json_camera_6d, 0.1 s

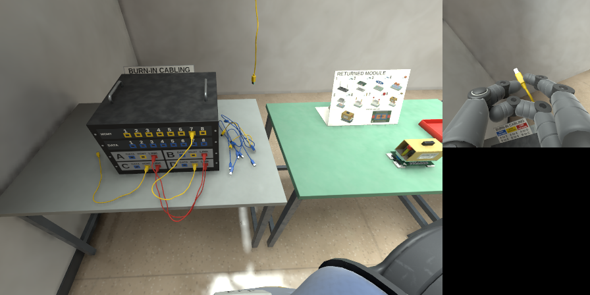R 88 -701 419, -11 -59 80, 85 36 38, 0, tips 0 -2 170, 15 23 178, -15 -24 120. Base. Head -14 46. Camera 1573, 0 -69 -72
{"arm": {"position": [0.088, -0.701, 0.419], "rotation": [0.512, -0.722, -0.465, 0.851, 0.357, 0.384], "gripper": 0.000, "thumb": [0.000, -0.002, 0.170], "index": [0.015, 0.023, 0.178], "middle": [-0.015, -0.024, 0.120]}, "base": [0.000, 0.000, 0.000], "head": [-0.239, 0.806]}

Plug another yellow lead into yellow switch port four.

{"arm": {"position": [0.088, -0.707, 0.415], "rotation": [0.514, -0.717, -0.470, 0.851, 0.358, 0.384], "gripper": 0.000, "thumb": [0.000, 0.013, 0.161], "index": [0.015, 0.002, 0.170], "middle": [-0.015, -0.025, 0.119]}, "base": [0.000, 0.000, 0.000], "head": [-0.238, 0.806]}
